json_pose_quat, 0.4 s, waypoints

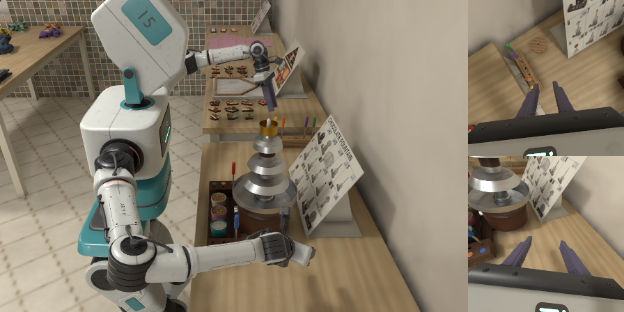R 530 -265 136, 39 66 -64, 86 -50 0, 74. L 533 505 227, 29 -12 -95, -40 -92 0, 37. Base. Camera 336 -1056 910, 1 86 -51, 100 -2 0
{"right": {"position": [0.530, -0.265, 0.136], "rotation": [0.210, -0.785, -0.453, -0.366], "gripper": 0.074}, "left": {"position": [0.533, 0.505, 0.227], "rotation": [0.032, 0.967, -0.199, 0.155], "gripper": 0.037}, "base": [0.000, 0.000, 0.000]}

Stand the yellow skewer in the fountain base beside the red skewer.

{"right": {"rotation": [0.211, -0.785, -0.454, -0.366]}, "left": {"position": [0.548, 0.555, 0.192], "rotation": [0.022, 0.974, -0.164, 0.152]}}
